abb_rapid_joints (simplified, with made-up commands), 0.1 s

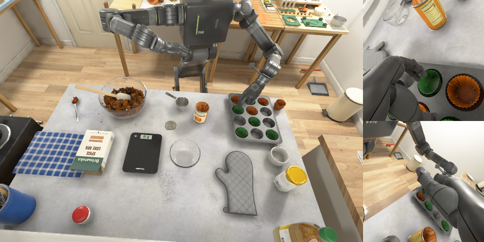R joints 114 72 -101 104 148 -79 -68, 348 -245 302, -4 26 -97, -15 95 26, 0, tips 64 96 80, 23 81 105, 5 84 111, -13 78 106, -32 68 91. L joints 45 39 -42 99 70 -73 -20, 478 141 75, 0 0 -100, -49 87 0, 69, tips 15 -5 124, 24 -89 126, 6 -88 125, -10 -40 66, -21 -39 59. Torso joints 383. Base. Camera 1085 -398 865, -56 15 -82, 20 98 4
T_ROB_R: MoveAbsJ [114.3,72.3,-101.1,103.8,147.6,-78.7,-67.9], v10, fine, tool0;
T_ROB_R: g_MoveTo 0.0;
T_ROB_R: Set_thumb [64.2,95.6,79.6];
T_ROB_R: Set_index [23.4,81.0,105.4];
T_ROB_R: Set_middle [4.5,83.7,111.1];
T_ROB_R: Set_ring [-13.3,78.4,105.6];
T_ROB_R: Set_little [-31.5,68.5,91.2];
T_ROB_L: MoveAbsJ [44.7,38.6,-42.1,99.3,69.9,-73.3,-20.2], v10, fine, tool0;
T_ROB_L: g_MoveTo 69.0;
T_ROB_L: Set_thumb [15.2,-4.6,124.2];
T_ROB_L: Set_index [24.1,-88.8,125.6];
T_ROB_L: Set_middle [6.4,-88.5,125.2];
T_ROB_L: Set_ring [-9.6,-40.3,65.9];
T_ROB_L: Set_little [-21.3,-39.1,59.3];
Set_torso [383.2];
Set_base [0.0,0.0,0.0];

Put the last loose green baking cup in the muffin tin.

T_ROB_R: MoveAbsJ [114.2,72.2,-101.1,103.7,147.6,-78.8,-68.0], v20, fine, tool0;
T_ROB_R: Set_thumb [64.3,95.2,79.4];
T_ROB_R: Set_index [23.7,81.4,105.5];
T_ROB_R: Set_middle [4.6,83.8,111.2];
T_ROB_R: Set_ring [-13.5,78.8,105.7];
T_ROB_R: Set_little [-31.6,68.2,91.3];
T_ROB_L: MoveAbsJ [40.0,46.1,-38.6,103.7,74.4,-72.1,-23.2], v300, fine, tool0;
T_ROB_L: g_MoveTo 69.2;
T_ROB_L: Set_index [24.1,-89.0,125.6];
T_ROB_L: Set_middle [6.3,-89.1,125.2];
T_ROB_L: Set_ring [-9.6,-40.3,66.1];
T_ROB_L: Set_little [-21.2,-39.2,58.8];
